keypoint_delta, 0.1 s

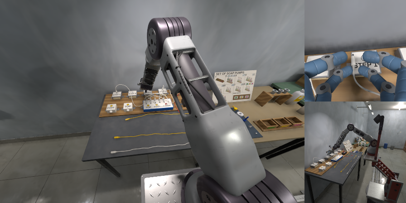R -63 553 747, -11 65 75, 99 8 8, 22, tips 18 -19 131, 18 19 130, -18 13 146, -18 -13 147. Base. Head -6 45. Camera 692, 0 70 71, 100 0 0

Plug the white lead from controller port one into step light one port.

R493523498496495502505489508t500500500i500500500m500500500r500500500 B500500500 E500500
